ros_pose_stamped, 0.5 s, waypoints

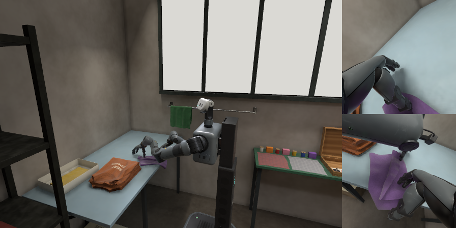R 478 -93 842, -15 29 -94, 98 -6 -18, 80, tips 16 -2 124, 28 94 124, 6 95 125, -17 95 121. L 724 -60 825, 9 -1 -100, -98 18 -9, 96, tips 17 9 122, 29 -106 123, 6 -107 125, -18 -107 121. Base. Camera -263 1351 1680, 40 -88 -26, -91 -42 -1
right_pose: {position: {x: 0.4775, y: -0.0927, z: 0.8418}, orientation: {x: -0.727, y: -0.666, z: -0.042, w: 0.162}}
right_gripper: {position: 0.0797}
right_thumb: {thumb_x: 0.0163, thumb_y: -0.0016, thumb_z: 0.1237}
right_index: {index_x: 0.0279, index_y: 0.0943, index_z: 0.1244}
right_middle: {middle_x: 0.0056, middle_y: 0.0950, middle_z: 0.1246}
right_ring: {ring_x: -0.0169, ring_y: 0.0947, ring_z: 0.1210}
left_pose: {position: {x: 0.7238, y: -0.0604, z: 0.8251}, orientation: {x: -0.641, y: 0.766, z: -0.034, w: 0.034}}
left_gripper: {position: 0.0960}
left_thumb: {thumb_x: 0.0171, thumb_y: 0.0093, thumb_z: 0.1217}
left_index: {index_x: 0.0291, index_y: -0.1063, index_z: 0.1234}
left_middle: {middle_x: 0.0056, middle_y: -0.1069, middle_z: 0.1249}
left_ring: {ring_x: -0.0180, ring_y: -0.1070, ring_z: 0.1210}
base: {forward: 0.0000, left: 0.0000, turn_left: 0.000}

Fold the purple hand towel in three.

right_pose: {position: {x: 0.4809, y: -0.0981, z: 0.8373}, orientation: {x: -0.724, y: -0.669, z: -0.041, w: 0.162}}
right_thumb: {thumb_x: 0.0164, thumb_y: -0.0015, thumb_z: 0.1237}
right_index: {index_x: 0.0281, index_y: 0.0944, index_z: 0.1244}
right_middle: {middle_x: 0.0056, middle_y: 0.0951, middle_z: 0.1246}
right_ring: {ring_x: -0.0171, ring_y: 0.0947, ring_z: 0.1209}
left_pose: {position: {x: 0.7240, y: -0.0604, z: 0.8229}, orientation: {x: -0.641, y: 0.766, z: -0.036, w: 0.035}}
left_thumb: {thumb_x: 0.0174, thumb_y: 0.0079, thumb_z: 0.1219}
left_index: {index_x: 0.0295, index_y: -0.1060, index_z: 0.1241}
left_middle: {middle_x: 0.0056, middle_y: -0.1073, middle_z: 0.1250}
left_ring: {ring_x: -0.0185, ring_y: -0.1074, ring_z: 0.1209}
